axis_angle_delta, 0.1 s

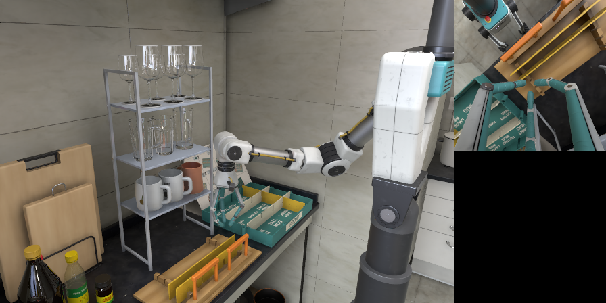R 534 2 137, 0 1 -100, 92 40 0, 22, tips 0 -17 200, 15 9 199, -15 9 200. Base. Camera -143 823 746, 60 -74 -31, -77 -63 1

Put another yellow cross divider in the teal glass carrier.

position: -1.2 6.5 -1.8; rotation: -0.04 -0.01 -1.00 10.0; gripper: 2.2; thumb: 0.0 0.0 0.0; index: 0.0 0.0 0.0; middle: 0.0 0.0 0.0
base: 0.0 0.0 0.0
